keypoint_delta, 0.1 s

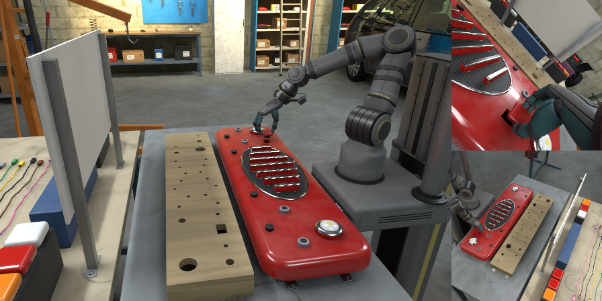R 145 418 1108, -1 100 -1, -98 -1 -18, 29, tips 12 18 105, 17 60 105, 3 60 105. Base. Camera 1374, 0 41 91, 100 0 0

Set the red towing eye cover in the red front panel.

R499502500487499498516499503t502513497i500492498m500495499
